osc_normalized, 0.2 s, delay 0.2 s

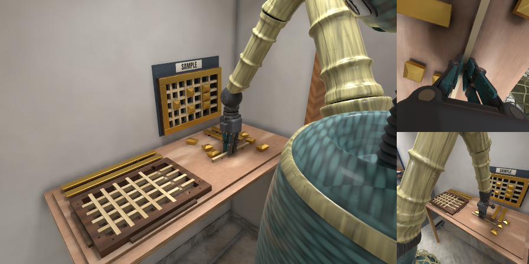R 531 -474 43, 0 1 -100, -97 26 1, 11. Camera 96 335 533, 55 -73 -41, -81 -59 -3

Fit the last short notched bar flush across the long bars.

[0.000, 0.009, 0.119, 0.002, 0.000, 0.014, 0.99]
